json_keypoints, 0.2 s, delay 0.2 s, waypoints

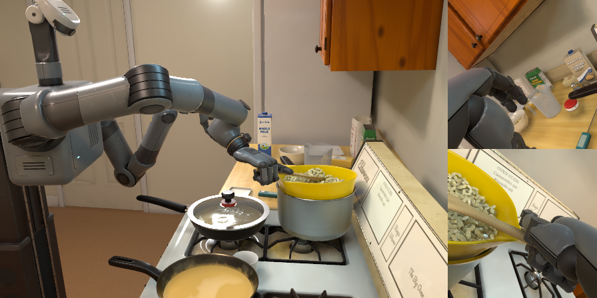R 639 -55 1094, 21 -21 -95, 72 -63 30, 0, tips 56 100 77, 25 46 61, 6 45 55, -14 44 55. L 492 263 1204, 41 24 -88, -74 -46 -48, 65, tips 17 -6 124, 27 -87 124, 6 -88 125, -13 -40 67. Base. Camera 568 -1065 1507, -5 96 -28, 100 4 -3
{"right": {"points": [614.4, -29.3, 1208.2, 632.2, -48.6, 1090.7, 646.6, -61.1, 1096.6], "thumb": [56.0, 99.8, 77.2], "index": [25.2, 45.9, 60.9], "middle": [5.6, 44.5, 55.4], "ring": [-13.7, 44.0, 55.4]}, "left": {"points": [442.7, 234.2, 1309.3, 460.8, 243.7, 1183.7, 524.0, 283.0, 1224.4], "thumb": [16.9, -6.1, 123.9], "index": [27.2, -87.1, 124.5], "middle": [5.6, -87.8, 124.8], "ring": [-13.1, -40.2, 66.8]}, "base": [0.0, 0.0, 0.000]}

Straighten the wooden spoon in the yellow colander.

{"right": {"points": [614.8, -30.7, 1208.5, 632.2, -49.3, 1090.9, 646.8, -61.7, 1096.7], "thumb": [55.9, 99.8, 77.2], "index": [25.2, 46.4, 59.6], "middle": [5.6, 45.4, 54.9], "ring": [-13.7, 44.9, 55.3]}, "left": {"points": [442.4, 234.2, 1309.1, 460.7, 244.1, 1183.5, 524.0, 282.9, 1224.4], "thumb": [17.0, -6.2, 124.0], "index": [27.6, -86.8, 125.3], "middle": [5.6, -87.3, 125.1], "ring": [-13.3, -39.7, 67.3]}, "base": [-0.9, 0.0, 0.000]}
